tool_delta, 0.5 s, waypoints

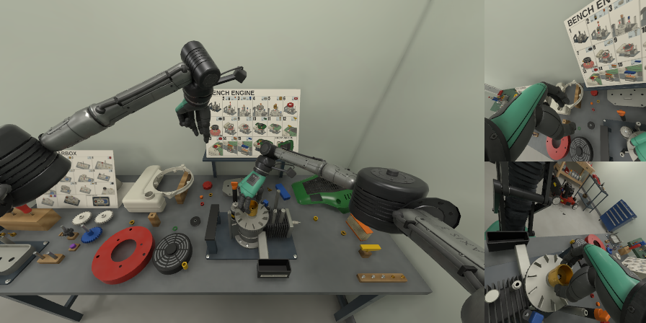R 38 503 396, 1 100 0, -74 1 -67, 39, tips 15 18 124, 24 72 125, 6 73 126, -10 41 64, -21 39 58. L -123 229 450, 0 100 1, 56 1 -83, 41, tips 15 -19 124, 24 -75 125, 6 -75 125, -10 -40 66, -22 -39 59. Base. Head 0 35. Camera 700, 0 59 80, 100 0 0

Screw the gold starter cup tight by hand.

R501499501500500613484t502526493i498486497m499484495r500500494l500500496 L501500500500500500501t500500500i500500500m500500500r500500500l500500500 B500500500 E500500
